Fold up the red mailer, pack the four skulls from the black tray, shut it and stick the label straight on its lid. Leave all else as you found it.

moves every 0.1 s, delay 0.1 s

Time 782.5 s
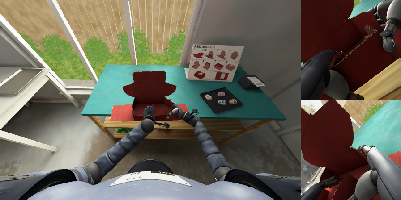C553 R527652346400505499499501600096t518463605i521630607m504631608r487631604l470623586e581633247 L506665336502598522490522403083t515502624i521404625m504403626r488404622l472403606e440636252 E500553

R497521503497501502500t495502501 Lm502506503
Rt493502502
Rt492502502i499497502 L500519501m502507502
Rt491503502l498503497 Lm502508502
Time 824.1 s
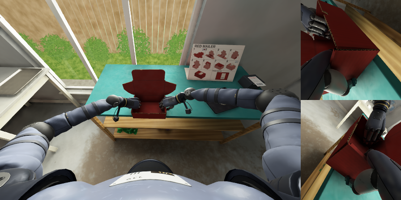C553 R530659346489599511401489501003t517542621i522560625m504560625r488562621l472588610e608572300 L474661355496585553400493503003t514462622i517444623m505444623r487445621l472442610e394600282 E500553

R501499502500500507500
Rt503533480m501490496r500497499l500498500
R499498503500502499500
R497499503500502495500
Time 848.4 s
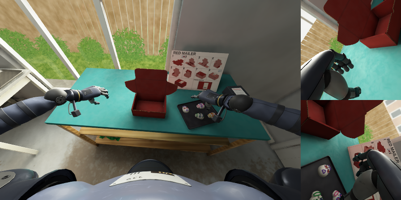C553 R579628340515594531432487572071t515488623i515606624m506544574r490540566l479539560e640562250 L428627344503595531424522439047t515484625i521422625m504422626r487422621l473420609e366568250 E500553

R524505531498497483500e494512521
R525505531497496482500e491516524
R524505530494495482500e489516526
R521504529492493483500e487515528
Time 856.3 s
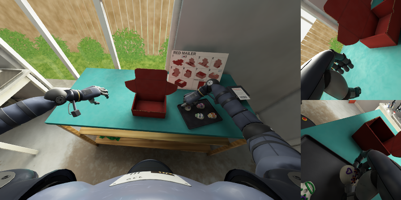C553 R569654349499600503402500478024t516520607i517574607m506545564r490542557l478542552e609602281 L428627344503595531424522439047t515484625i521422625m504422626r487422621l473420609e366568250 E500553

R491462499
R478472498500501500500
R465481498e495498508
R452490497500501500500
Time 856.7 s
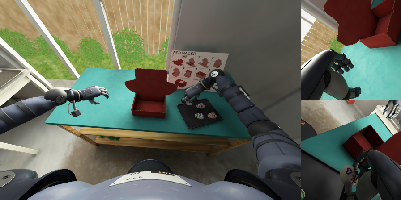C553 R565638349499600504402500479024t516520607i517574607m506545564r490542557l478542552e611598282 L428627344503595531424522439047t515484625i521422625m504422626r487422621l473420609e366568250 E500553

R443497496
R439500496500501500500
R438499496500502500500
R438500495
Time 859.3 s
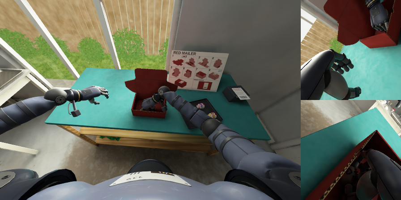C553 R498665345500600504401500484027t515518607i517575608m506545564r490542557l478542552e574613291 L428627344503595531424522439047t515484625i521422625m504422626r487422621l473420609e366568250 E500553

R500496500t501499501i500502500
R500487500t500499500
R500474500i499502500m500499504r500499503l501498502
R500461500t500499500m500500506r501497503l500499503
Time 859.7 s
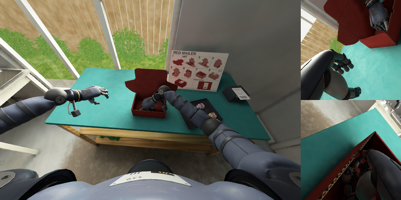C553 R498663345500600504401500484030t516516608i517578608m506545564r490542557l478542552e574613292 L428627344503595531424522439047t515484625i521422625m504422626r487422621l473420609e366568250 E500553

R501453500m500500506r500499506l501498505
R504451500499501500500m500500506r500500504
R516461499499504500500m500499504r500500503l501499504
R535476498499509500500m500499503r500500502l500500502
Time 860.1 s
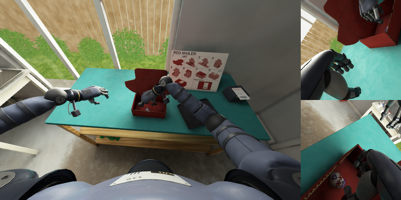C553 R498646345499600504401500484031t516516608i516579608m506544570r490540562l479540556e578608295 L428627344503595531424522439047t515484625i521422625m504422626r487422621l473420609e366568250 E500553

R551489496499513500500r500500502l500500502e545498481
R560497496499516500500m500500501
R563500496499517500500
R563501495499517501500r500500501
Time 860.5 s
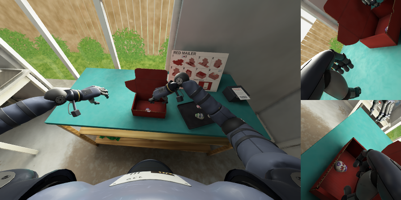C553 R519636343500600503400500504030t516515608i516579608m506543574r490540565l479539559e595607288 L428627344503595531424522439047t515484625i521422625m504422626r487422621l473420609e366568250 E500553

R563500495499516500500
R563500496499516500500
R563500496500517500500
R564501496500517500500
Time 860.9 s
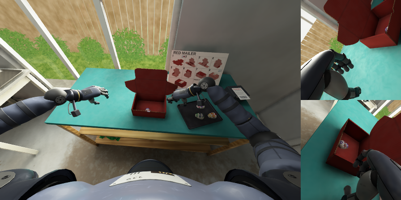C553 R544636341500600502403499526030t516515608i516579608m506543574r490540566l479539560e615603272 L428627344503595531424522439047t515484625i521422625m504422626r487422622l473420609e366568250 E500553

R563501496499517500500
R563500496499517500500
R563500496499516500500
R563500496499516500500
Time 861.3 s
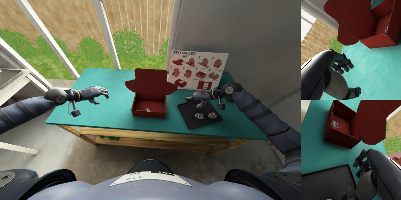C553 R576636339500600502416499553030t516515608i516579608m506543574r490540566l479539560e629594256 L428627344503595531424522439047t515484625i521422625m504422626r487422621l473420609e366568250 E500553

R563500496499517500500
R564501496499517499500
R564501495499517499500
R563500495500517500500
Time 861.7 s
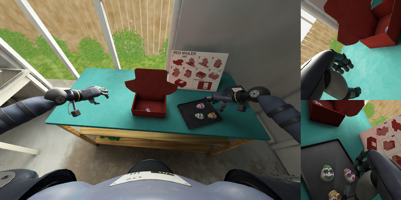C553 R604637337500600500432500573030t516515608i516579608m506543574r490540566l479539560e636581244 L428627344503595531424522439047t515484625i521422625m504422626r487422621l473420609e366568250 E500553

R548499497500513500500
R522500499
hold
R499500500
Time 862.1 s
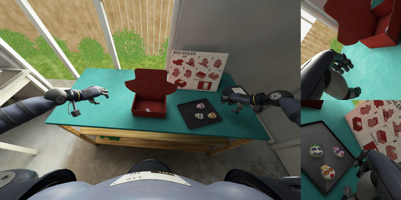C553 R624636336499600500447499585030t516515608i516579608m506543574r490540566l479539560e639574240 L428627344503595531424522439047t515484625i521422625m504422626r487422621l473420609e366568250 E500553

hold
R491506506
R476516520
R466523530500499500500
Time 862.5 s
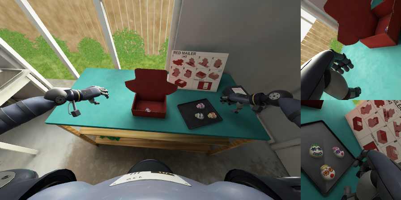C553 R623638337500600500446500584030t516515608i516579608m506543574r490540566l479539560e638576241 L428627344503595531424522439047t515484625i521422625m504422626r487422621l473420609e366568251 E500553

R462524533
R463524532
R466524529501499500500
R474525522
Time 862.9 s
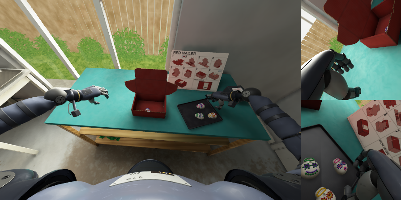C553 R607648351500600499445500584030t516515608i516579608m506543574r490540566l479539560e629593253 L428627344503595531424522439047t515484625i521422625m504422626r487422622l473420609e366568250 E500553

R485527512
R494527504500500499500
R499524500
R500518499t501508499i501491500
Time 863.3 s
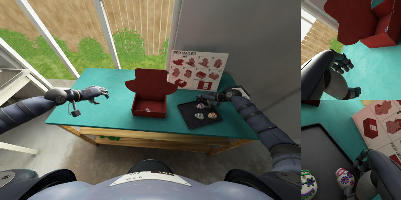C553 R599660357500600500445500583030t516515608i516579608m506543574r490540566l479539560e622601261 L428627344503595531424522439047t515484625i521422625m504422626r487422622l473420609e366568250 E500553

R500512499t501511499i501488500
R500506500t500503499i501495500
Ri500499499
R501505499t500504498i501497498m500500498r500501498l500500498
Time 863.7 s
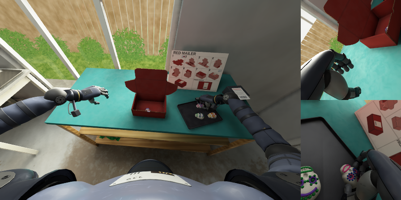C553 R600665358500600500445500583025t517518607i516574608m506543574r490540566l479539560e620603262 L428627344503595531424522439047t515484625i521422625m504422626r487422621l473420609e366568251 E500553

Rm500500497r500500497
R501503499m500500497l501500497
R500501499i500496499m500500497r500500497
R500498500m500500497r500500497l501501498
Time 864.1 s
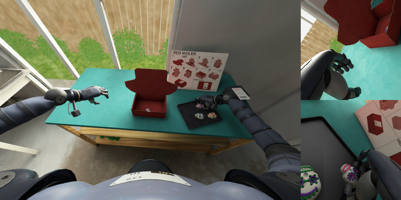C553 R600665358500600500445500583025t517519606i517575607m506544571r490540564l479539558e620604261 L428627344503595531424522439047t515484625i521422625m504422626r487422621l473420609e366568251 E500553

R500495500m500500497l500500498
R500488500m500500497r500500497l500500498
R500480500m500500497l500500498
R500481500
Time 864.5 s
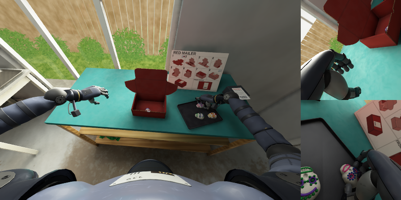C553 R599663357500600500445500583025t517519606i516574607m506544567r490540561l479540555e621602261 L428627344503595531424522439047t515484625i521422625m504422626r487422621l473420609e366568250 E500553

Rm500501498r500501498l500501498
R501498500
hold
Rr499502499l500501499
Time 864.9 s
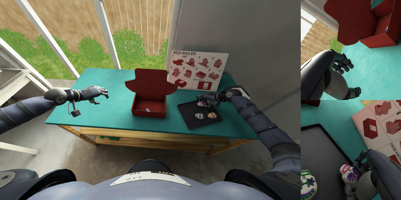C553 R600658357500600500445500583025t516519606i516574607m506545565r490541558l479540553e622601261 L428627344503595531424522439047t515484625i521422625m504422626r487422621l473420609e366568250 E500553

R500490500
R500472500
R498460499500499500500
R494459497500497500500
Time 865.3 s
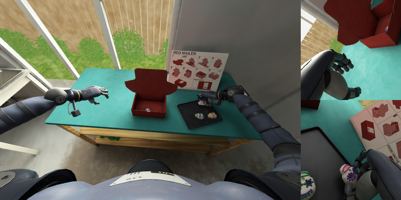C553 R600652357500600500445500583025t516519606i516574607m506545564r490542557l478541552e624599260 L428627344503595531424522439047t515484625i521422625m504422626r487422621l473420609e366568250 E500553

R485466495500494501500
R473475492500489501500
R461483488500483500500
R449490484499478500500
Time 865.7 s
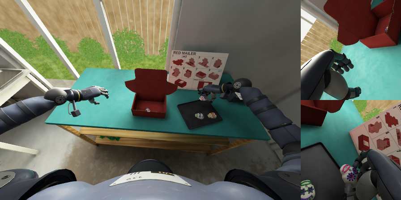C553 R593637355500600500437500577025t516519606i516574607m506545564r490542557l478541552e627594261 L428627344503595531424522439047t515484625i521422625m504422626r487422621l473420609e366568250 E500553

R443495483500476500500
R441497485502476500500
R441498490504478499500
R441498497507481498500
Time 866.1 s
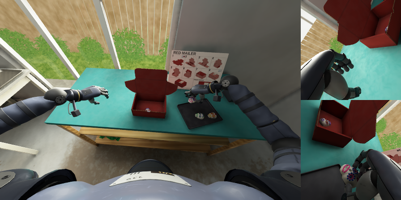C553 R572634349501600501416500554025t516519606i516574607m506545564r490542557l478541552e622597266 L428627344503595531424522439047t515484625i521422625m504422626r487422621l473420609e366568250 E500553

R441499504510485498500
R440499509513487497500
R440500512515488497500
R441500513516489497500
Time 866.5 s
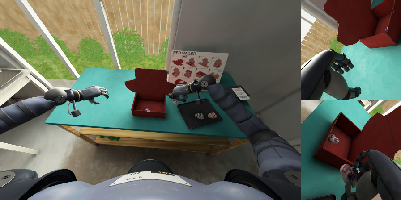C553 R542633350503599517404498527025t516519606i516574607m506545564r490542557l478541552e611604277 L428627344503595531424522439047t515484625i521422625m504422626r487422621l473420609e366568250 E500553

R441500513516489498500
R441501513516489498500
R449505511514491497500
R462513508510493498500
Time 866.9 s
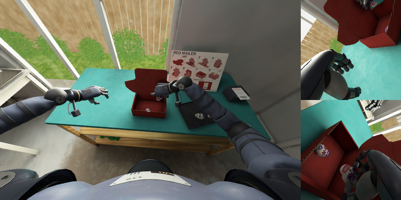C553 R515633357502592540400498509025t516519606i516574607m506545564r490542557l478541552e595608287 L428627344503595531424522439047t515484625i521422625m504422626r487422621l473420609e366568250 E500553

R478522505506495499500
R492530502503498500500
R500534500
R501536500
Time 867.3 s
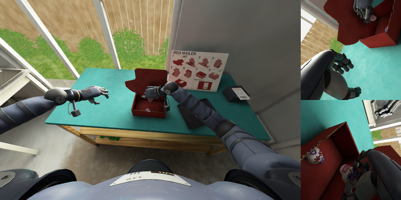C553 R504642360501587550400501502025t516519606i516574607m506545564r490542557l478541552e587612288 L428627344503595531424522439047t515484625i521422625m504422626r487422621l473420609e366568250 E500553

R500534500
R500531499
R501526499
R501519499
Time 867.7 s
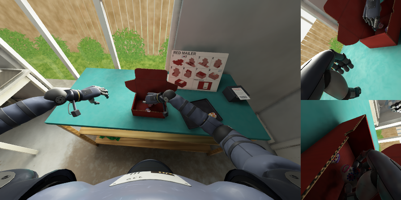C553 R504657360501587550400500502025t516519606i516574607m506545564r490542557l478541552e585616284 L428627344503595531424522439047t515484625i521422625m504422626r487422621l473420609e366568250 E500553

R501511500
R500504500
hold
hold
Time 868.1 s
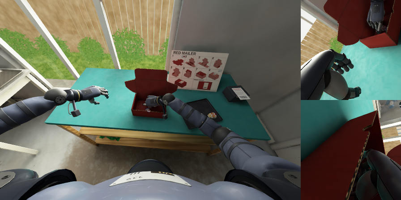C553 R504663360501587550400500502025t516519606i516574607m506545564r490542557l478541552e584617283 L428627344503595531424522439047t515484625i521422625m504422626r487422621l473420609e366568250 E500553

hold
Rt500502500i500498500
Rt500499500i500499500
Rt499498500i500502500
Rt499497501i500503500
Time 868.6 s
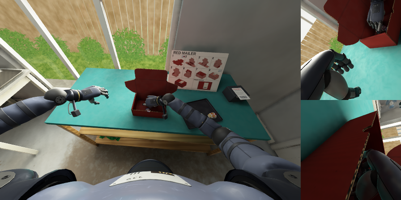C553 R504663360501587550400500502025t516519607i516574607m506545564r490542557l478541552e584617283 L428627344503595531424522439047t515484625i521422625m504422626r487422621l473420609e366568250 E500553

Ri499505500m500499504r500500502l501498502
Rt500498501m500499507r501497504l501498503
Rm500499507r500498506l501498504
Rm500500505r500500504l500499505
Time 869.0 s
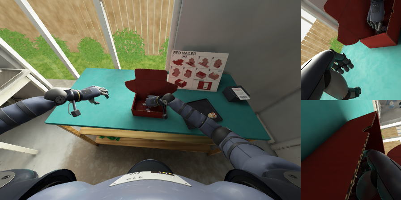C553 R504663360501587550400500502029t515516607i516578607m506544568r490542559l479540553e584617283 L428627344503595531424522439047t515484625i521422625m504422626r487422621l473420609e366568250 E500553

R500495500t500499500i500500501m500500503r500500504
R500485500m500500502r500500502l500500503
R500470500r500500502
R500455500m500500501r500500502
